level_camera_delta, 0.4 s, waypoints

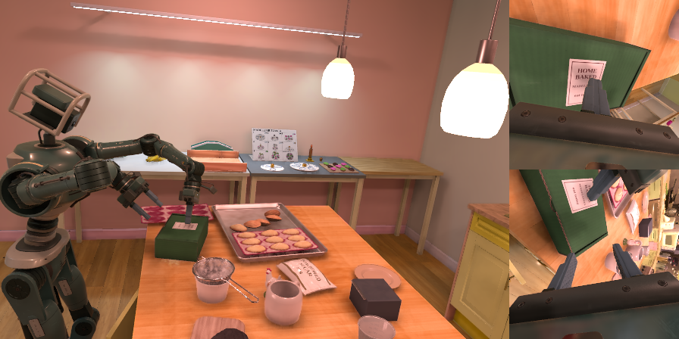R -326 557 1297, 76 65 -4, 65 -76 -3, 60. L -210 626 1377, -3 90 -42, -6 -43 -90, 0. Base. Camera 730, 2 28 96, 100 -8 0

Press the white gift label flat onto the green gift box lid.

R500501500500500500500 L498516500500500500500 B500500500
